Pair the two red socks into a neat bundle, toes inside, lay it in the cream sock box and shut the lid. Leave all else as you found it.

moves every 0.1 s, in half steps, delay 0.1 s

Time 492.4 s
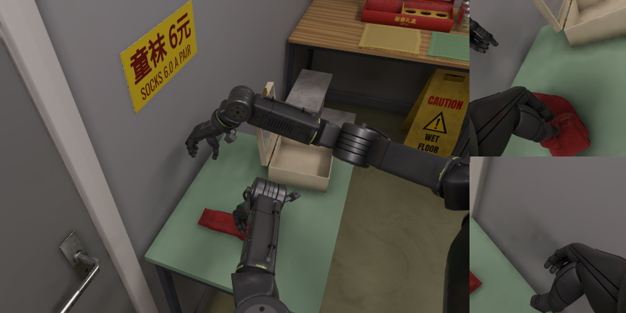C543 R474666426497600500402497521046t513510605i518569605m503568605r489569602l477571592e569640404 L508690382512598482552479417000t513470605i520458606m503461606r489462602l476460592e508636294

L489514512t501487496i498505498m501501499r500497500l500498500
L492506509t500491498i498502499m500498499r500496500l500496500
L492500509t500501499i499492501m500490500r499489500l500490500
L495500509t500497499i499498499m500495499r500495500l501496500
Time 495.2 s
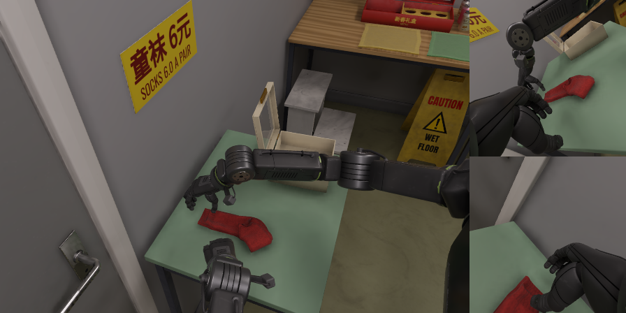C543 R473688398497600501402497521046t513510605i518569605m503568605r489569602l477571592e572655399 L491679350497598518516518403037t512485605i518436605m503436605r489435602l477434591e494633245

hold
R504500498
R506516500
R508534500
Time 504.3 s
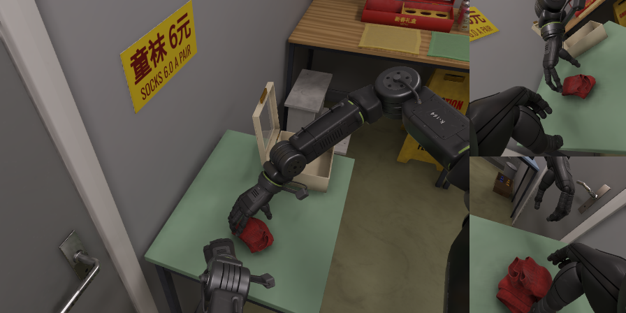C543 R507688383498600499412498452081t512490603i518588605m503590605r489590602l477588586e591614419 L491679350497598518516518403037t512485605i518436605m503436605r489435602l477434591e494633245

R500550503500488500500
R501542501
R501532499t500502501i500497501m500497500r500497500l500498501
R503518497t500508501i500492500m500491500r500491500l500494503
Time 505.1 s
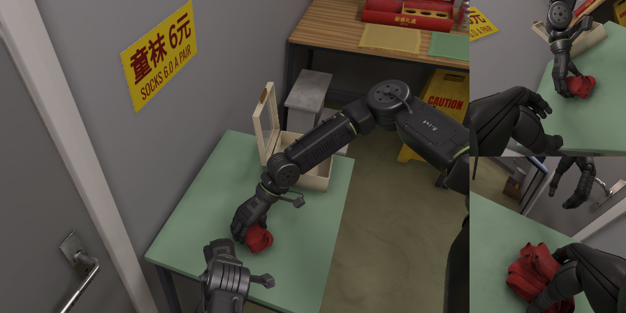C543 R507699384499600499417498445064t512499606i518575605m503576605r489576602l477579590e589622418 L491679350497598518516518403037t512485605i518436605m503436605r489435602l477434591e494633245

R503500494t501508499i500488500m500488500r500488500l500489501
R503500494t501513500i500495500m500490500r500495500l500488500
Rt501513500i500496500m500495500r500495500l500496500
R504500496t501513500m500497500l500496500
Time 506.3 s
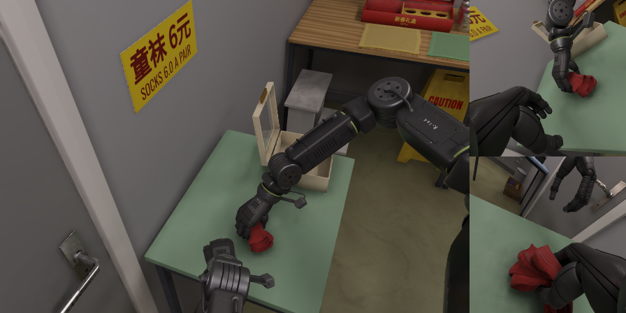C543 R507697383499600499417498445016t513524603i518552604m503553604r489552603l477553592e589620418 L491679350497598518516518403037t512485605i518436605m503436605r489435602l477434591e494633245

R501428499t500498501i500499501m500498501r501496500
R500428500r501496500l500497500
R500432500m500498500e510470501
R500452500i500498500m500498500r500496499l500497500
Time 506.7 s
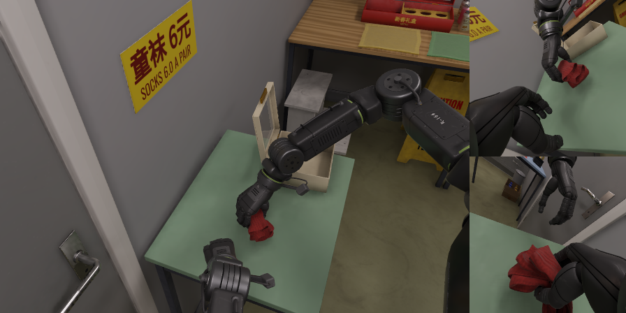C543 R507685383498600499417498445018t513521604i518551605m503551605r490547603l477549592e592615419 L491679350497598518516518403037t512485605i518436605m503436605r489435602l477434591e494633245

Rm500498500
hold
Ri500498500m500499500r500498500l500498500
Rm500499500
Rt500502500
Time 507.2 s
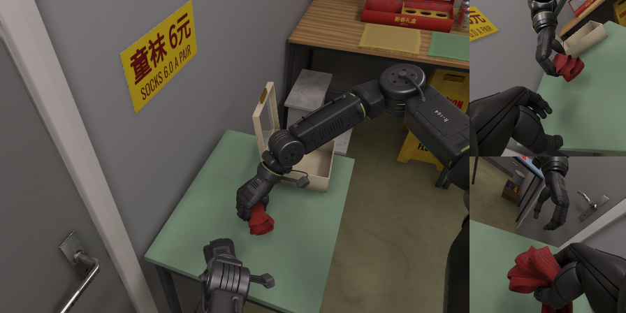C543 R507681384499600499417498445016t513520604i518549605m503549605r489544603l476545592e593612419 L491679350497598518516518403037t512485605i518436605m503436605r489435602l477434591e494634245

Rm500499500r500498500
Ri500499500m500499500l501499500
hold
Rt499503500i500498500m500499500r500498499l500499500
Rm500499500
R513494512501506501500l500499500
R529488534501514501500m500498500r500498500l500498500
R548480560500526500500t500503500i500498500
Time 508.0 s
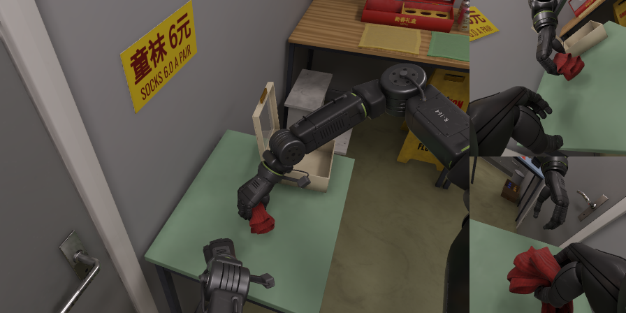C543 R507680384499600499416498445014t513521605i518548606m503547605r489543602l476544592e594612419 L491679350497598518516518403037t512485605i518436605m503436605r489435602l477434591e494634245

R565474580499534501500
R574472591499538501500t500504499i500497499r501497499
R577472597499540501500m500498499l501498500e606502505
R574474597500542500500
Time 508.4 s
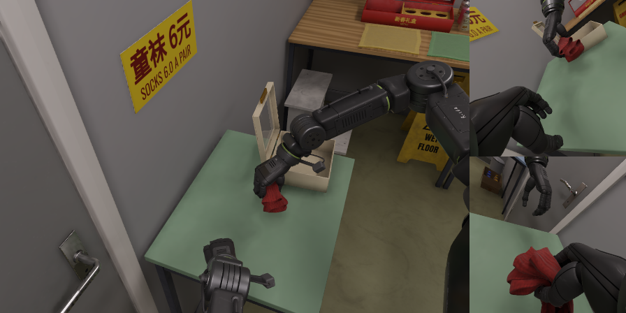C543 R519676399497600499407497464012t513522605i518547606m503546606r489541603l476542592e609612422 L491679350497598518515518403037t512485605i518436605m503436605r489435602l477434591e494634245

R571478597500542500500t500504500
R567486596500540500500m500499500
R564494596501540501500
R558500596501540501500i500498500
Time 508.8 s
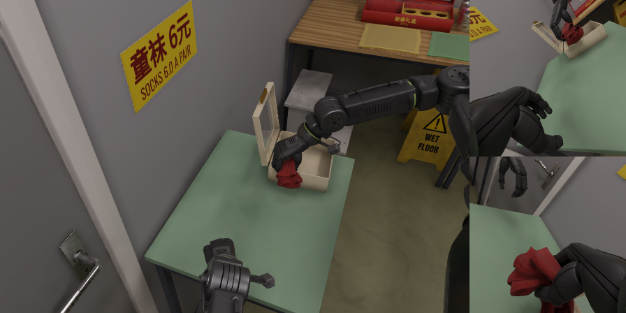C543 R529673415496600499401496486011t513522605i518546605m503545605r490541602l477541592e627615421 L491679350497598518516518403037t512485605i518436605m503436605r489435602l477434591e494633245

R556506596501540501500r500498500
R554508595500538500500t500504499i500497500m500499500
R554510595500538500500
R549510585501534501500m500498500r500498499
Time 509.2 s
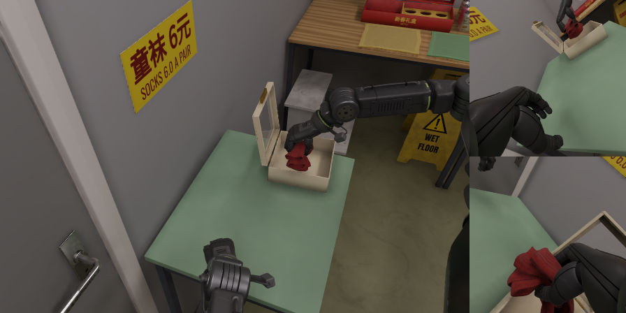C543 R540674435495600500401495513010t512523605i518546606m503544605r489540603l477540592e637619419 L491679350497598518516518403037t512485605i518436605m503436605r489435602l477434591e494633245

R543508574503530500500t500505499i499497499
R529504548503522500500
R515502525
hold
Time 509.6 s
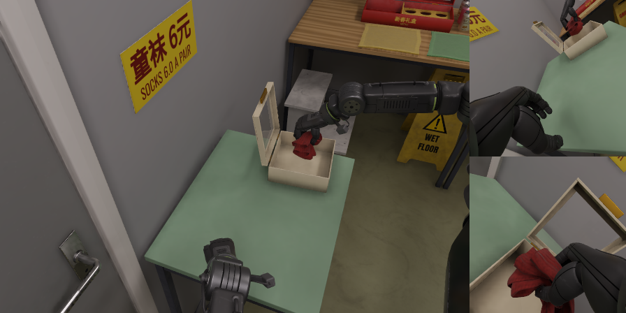C543 R547675447495600501404495528009t512523605i518545606m503543606r489539603l477540592e642621418 L491679350497598518516518403037t512485605i518436605m503436605r489435602l477434591e494633245

hold
hold
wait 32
R500518497
R497540497
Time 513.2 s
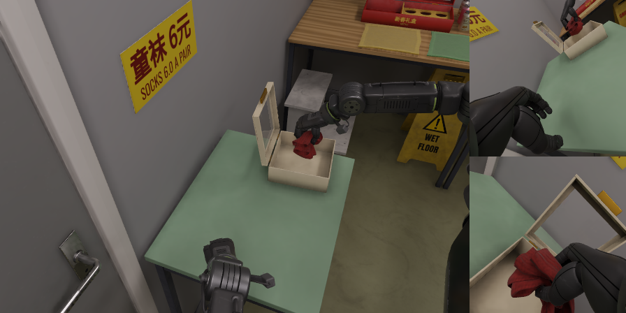C543 R547676448495600502405495530009t512523605i518545606m503543606r489539603l477540592e642621418 L491679350497598518516518403037t512485605i518436605m503436605r489435602l477434591e494633245

R494564500
R494576500
R494576500
R497568497
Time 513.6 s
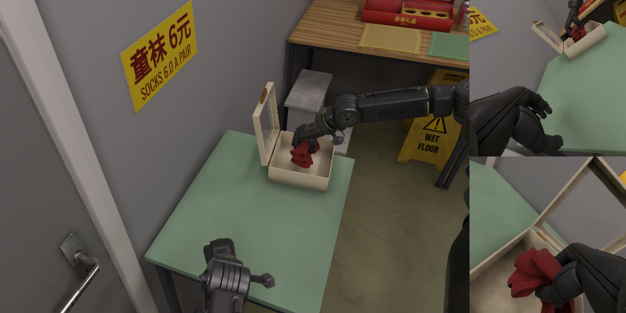C543 R546688448495600502405495530009t512523605i518545606m503543606r489539603l477540592e639621419 L491679350497598518516518403037t512485605i518436605m503436605r489435602l477434591e494633245

R500552497
R500536497
R501518499t501501500i500503500m500505500r499506501l498504501
Rt501505500r500507500l499507500
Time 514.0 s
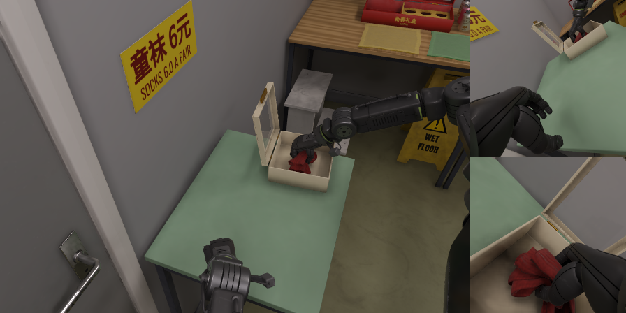C543 R546697448495600502405495530009t512523605i518545606m503543606r489540603l477541592e635621420 L491679350497598518516518403037t512485605i518436605m503436605r489435602l477434591e494633245

R500498497t501500500i500510500m500511500r500511500l499514500
R500496497t501505500i500504500m500505500r501507499l501508499
R500494497t500498499i500508499m500508499r501510499l500509499
R500494497t500501499i500501499m500501499r500504500l501504499
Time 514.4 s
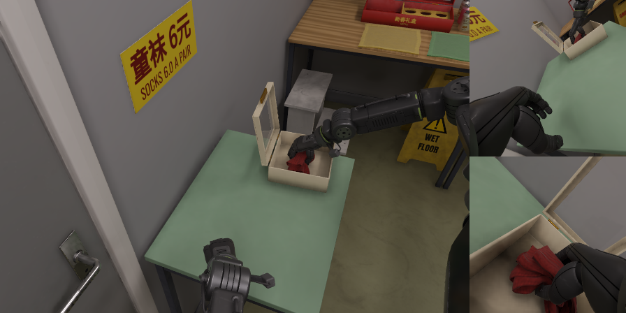C543 R546697448495600502405495530015t513525605i518553606m503552606r489551602l476552592e634621420 L491679350497598518516518403037t512485605i518436605m503436605r489435602l477434591e494633245

R500494497t500494499i500506500m500506500r500507500l500508500
R500494497t500490500i500510500m500510500r500511500l500511500
Rt500485500i500515500m500515500r500511500l500515500
Rt500483500i500517500m500517500r500514500l500516499
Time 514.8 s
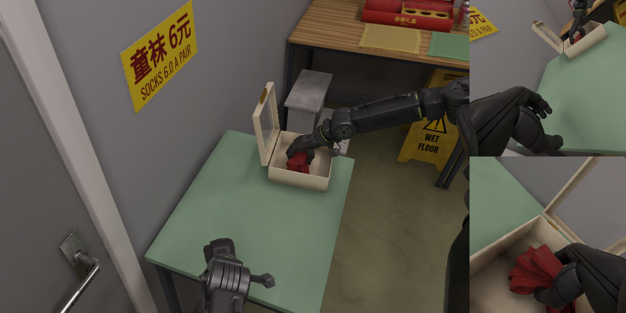C543 R546696448495600502405495530032t513517604i518562605m503562605r489562602l476563592e634621420 L491679350497598518516518403037t512485605i518436605m503436605r489435602l477434591e494633245

Rt500482500i500517500m500517500r500517500l500516497
Rt500485500i500514500m500514500r500516500l500512496
Rt500491500r500511499
hold
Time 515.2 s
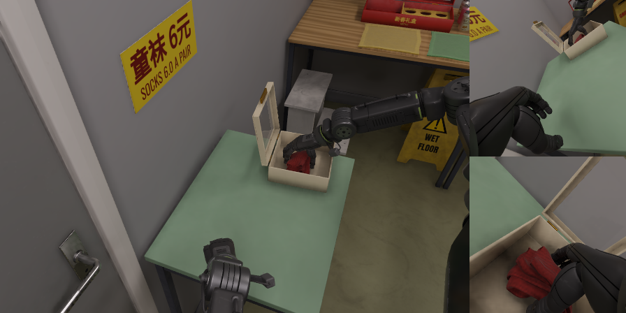C543 R546696448495600502405495530073t512497605i518583606m503582605r489581603l476582589e634621420 L491679350497598518516518403037t512485605i518436605m503436605r489435602l477434591e494633245

Rr500502500l500502499
hold
R503490497
R507474495
R510454495
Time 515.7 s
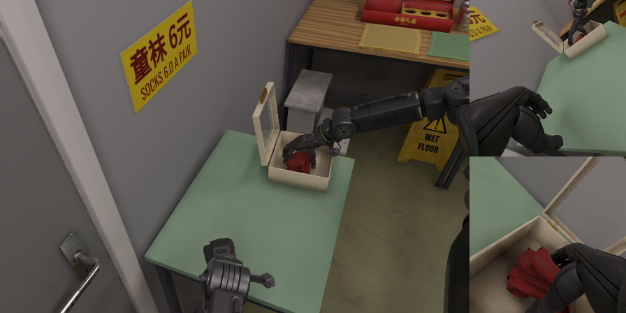C543 R546696448495600502405495530076t512495604i518584605m503583605r489584602l477583589e635621420 L491679350497598518516518403037t512485605i518436605m503436605r489435602l477434591e494633245

R510430495
R506412497500498503500t500502500i500498500r500497500l500499500
R500396500t500505501m500498500
R492386500502500504500t500501500i500499500m500499500r500499500l500499501
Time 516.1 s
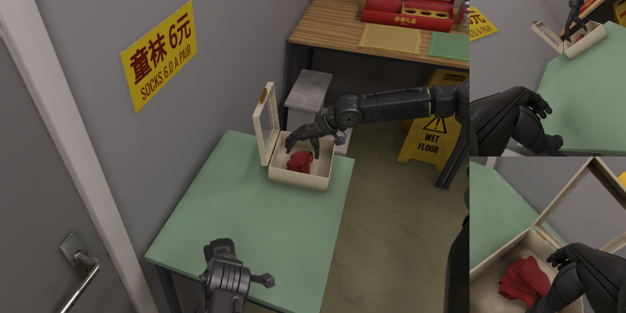C543 R547683448494600502405494530074t512496605i518583606m503583605r489583602l477581589e640621418 L491679350497598518515518403037t512485605i518436605m503436605r489435602l477434591e494633245

R483376504502502507500t500502500i500498500r500497500l499500500
R478370504502502507500t500504500m500499500r500495500l500499501
R473366506503502508500t500499500i500500499r500499500l500501500
R469366507503502508500t500503500i500496500m500493500r500496500l500497501
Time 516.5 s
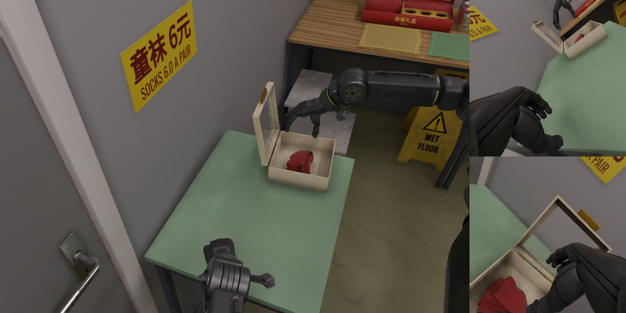C543 R545665449491600503405491530070t513499605i518580606m503582605r489579602l477580590e642620418 L491679350497598518516518403037t512485605i518436605m503436605r489435602l477434591e494633245

R465374506503502508500i500495500m500495500r500495500l500495502
R459386509503502508500t500508499i500494500m500495500r500496500l500497501
R448404512503502508500t500502499i500495500m500495500r500496500l500497501
R437428516505502510500t500503500i500496500m500495500e441464511
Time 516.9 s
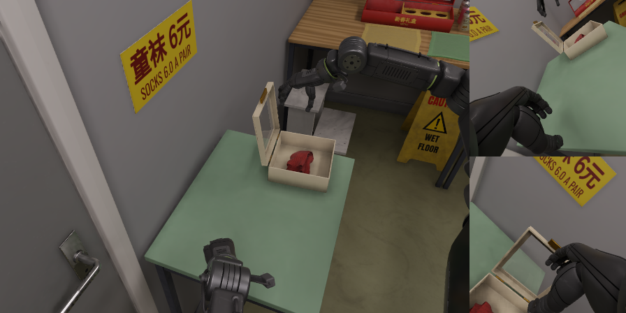C543 R537640451486599505406485531058t513504605i518575605m503576605r489575602l477575592e636616419 L491679350497598518516518403037t512485605i518436605m503436605r489435602l477434591e494633245

R426450519503502511500t500503500m500499500e430464512
R422468521505502510500t500502500m500499500e431466508
R427482520503502508500t500503500i500498500m500499500l500501499
R443490515505502507500t500501500i500499500l500502499
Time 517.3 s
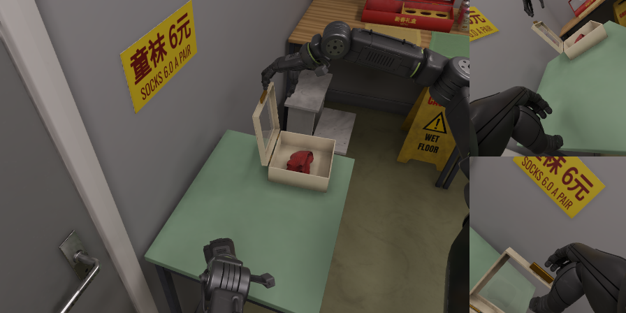C543 R524632455480598507408479532053t513507604i517572605m503573605r489572602l477572592e625610421 L491679350497598518516518403037t512485605i518436605m503436605r489435602l477434591e494633245

R466494507t500500501i500501500
Rt500499500i500501500
Rl499502499
Rl499503499
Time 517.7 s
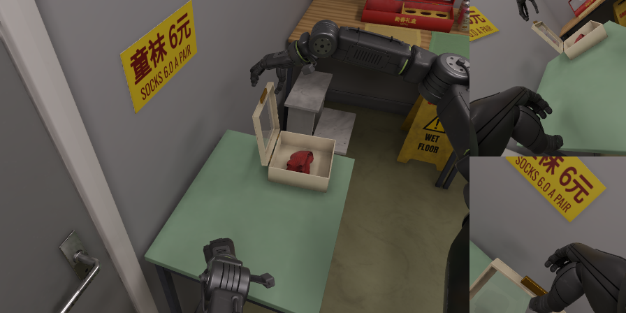C543 R518631457478597508408477532052t513507605i517572605m503572605r489572602l478571593e618608422 L491679350497598518516518403037t512485605i518436605m503436605r489435602l477434591e494633245

Rl499502499
R501506499l499503499
R501520499
R503536497
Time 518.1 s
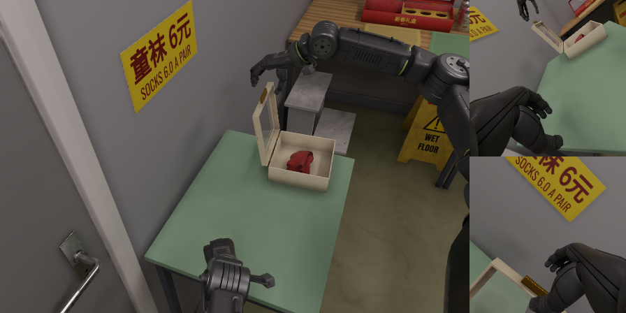C543 R518632457478597508408477532052t513507604i517572605m503572605r489572602l477571593e618608422 L491679350497598518516518403037t512485605i518436605m503436605r489435602l477434591e494633245

R504548496
R511550494t500501500r500497500l500501499
R519544491t500506500i500497500m500498500l500501499
R531530487500500503500t500504500i500496500m500496500r500497500l499502499
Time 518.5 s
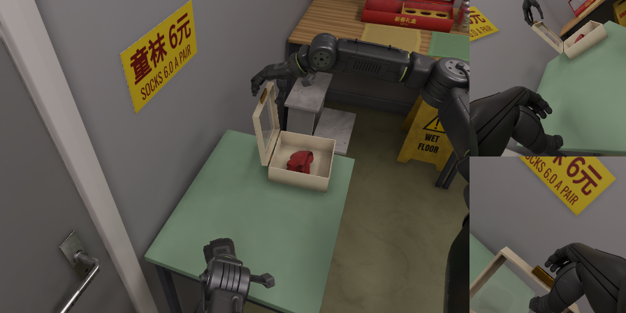C543 R519640457478597508408477532052t513507604i517572605m503572605r489571602l478570593e620610422 L491679350497598518516518403037t512485605i518436605m503436605r489435602l477434591e494633245

R542514484t500502500i500499500m500499500r500497500l499499499
R553502480502500504500t500506500i500497500m500498500r500495500l499503499
R564494477502500504500t500508500i500496500m500498500l499507498
R571492475502500507500t500508499i500495500m500497500r500496500l499508498
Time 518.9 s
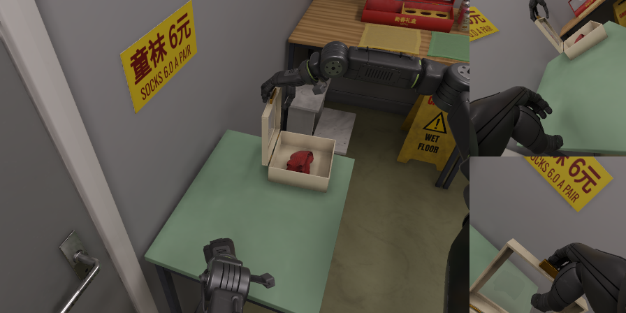C543 R525643455476597509409475532045t513512605i517569605m503569605r489567602l478567594e628613421 L491679350497598518516518403037t512485605i518436605m503436605r489435602l477434591e494633245

R577496472503500511500t501508499i500494500m500495500r500497500
R581504471505500515500t500499500i500499500m500499500r500499500l500503499
R584512471507500520500i500499500m500498500r500498500l500495500e593544457
R585524472507498522500i500499500m500497500r500499500l500490500e594552450
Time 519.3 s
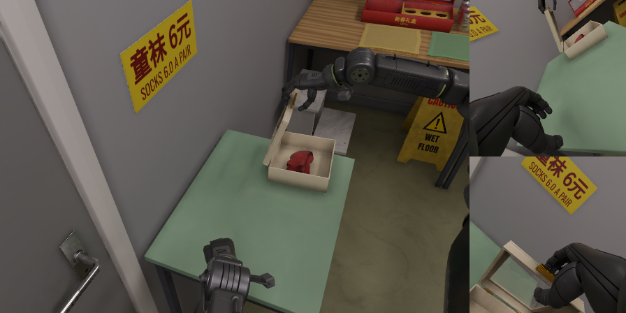C543 R538642451470595511411468532031t513520604i517563605m503565605r489563602l477574592e643619417 L491679350497598518515518403037t512485605i518436605m503436605r489435602l477434591e494633245

R584536471508498526500
R579550472510498528500l500494499
R574560472510500528500l499500499
R568566475508500526500
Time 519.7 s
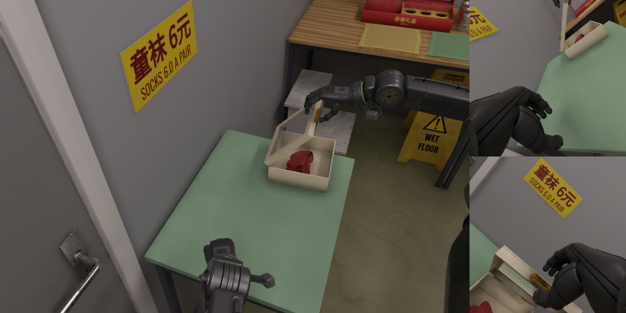C543 R554649446454587517418451529033t513517604i517562605m503562605r489562602l477563592e660628407 L491679350497598518515518403037t512485605i518436605m503436605r489435602l477434591e494633245

R558572477508500524500e554538438
R552574482507500522500e540550441
R545574487507500520500e524584438
R536574490506500517500
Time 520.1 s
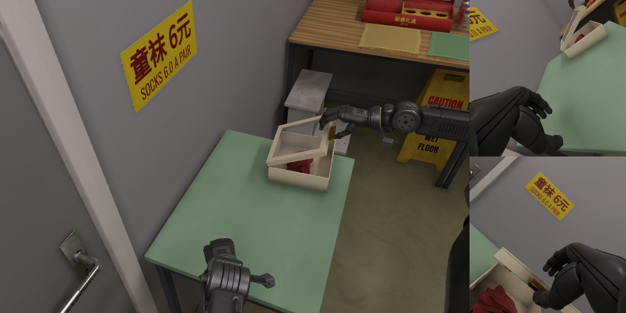C543 R563662443442579521426438526033t513516604i517562605m503562605r489562602l476564592e671635395 L491679350497598518516518403037t512485605i518436605m503436605r489435602l477434591e494633245

R526568489506500514500
R516562488505498513500
R511554491503498508500
R507544493503498506500e480558466
